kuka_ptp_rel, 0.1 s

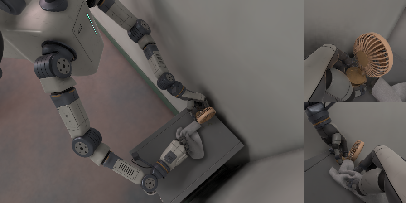R joints 21 43 -11 49 133 -73 -103, 484 -290 29, 40 58 -71, 44 56 70, 0, tips 17 37 125, 16 55 127, 6 45 63, -10 43 56, -22 42 51. L joints 44 -5 -71 59 164 41 -52, 556 -173 15, 34 -69 -63, -92 -39 -7, 21, tips 18 -22 124, 15 -72 125, 6 -45 63, -10 -43 56, -22 -41 51. Torso joints 378. Camera 440 -467 855, -12 38 -92, 99 13 -7

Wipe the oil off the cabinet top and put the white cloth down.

R: PTP_REL {A1 1.69, A2 -0.66, A3 -0.48, A4 -1.78, A5 -0.67, A6 -0.41, A7 -0.21}
L: GRIP(6.4)
